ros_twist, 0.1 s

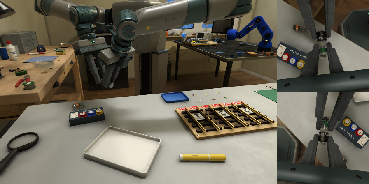R 515 223 122, -2 31 -95, 100 1 -2, 24. L 515 266 118, -5 -52 -85, -100 -2 7, 21. Camera 931 790 363, -69 -60 -40, -65 76 -2

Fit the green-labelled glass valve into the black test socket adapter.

right_twist: {linear: {x: -0.004, y: 0.004, z: 0.001}, angular: {x: 0.07, y: 0.00, z: 0.03}}
right_gripper: {position: 0.015}
left_twist: {linear: {x: 0.000, y: -0.021, z: 0.003}, angular: {x: 0.00, y: 0.00, z: 0.00}}
left_gripper: {position: 0.012}
